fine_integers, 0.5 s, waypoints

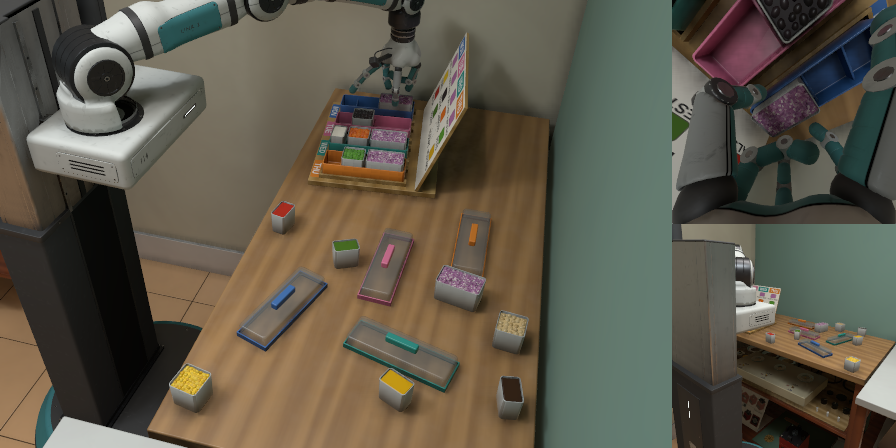R 499 606 90, -1 1 -100, -14 99 1, 72, tips 0 -45 147, 110 -36 130, 25 35 147, -25 35 146, 20 7 94. Base. Camera 810 -951 954, -22 74 -64, 95 30 2
49944,60628,9037,2177,-31208,-217,7153,0,-4522,14654,11020,-3593,13017,2487,3487,14691,-2536,3502,14648,1997,671,9360,0,0,0

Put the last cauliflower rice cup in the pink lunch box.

53957,46935,13880,1237,-31318,-64,7184,0,-4522,14659,11226,-3683,12837,2488,3470,14697,-2461,3476,14678,2002,676,9332,1,-20,2
